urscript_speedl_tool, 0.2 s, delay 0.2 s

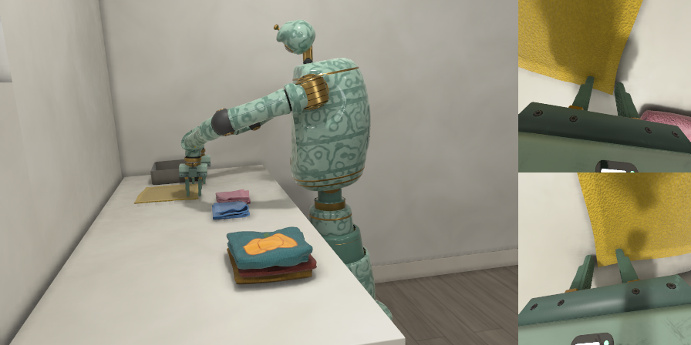R -306 461 1981, -6 100 1, -99 -6 -10, 38. L -297 459 1762, -7 100 -1, 99 7 9, 37. Base. Camera 1282, -1 22 98, 100 6 0

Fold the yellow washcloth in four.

speedl(in_tool([0.000, 0.000, 0.011, 0.00, 0.00, 0.00]), a=5) # right
rq_move(167) # right
speedl(in_tool([0.002, -0.002, 0.011, 0.00, 0.00, 0.00]), a=5) # left
rq_move(170) # left
set_base([0.000, 0.000, 0.00])
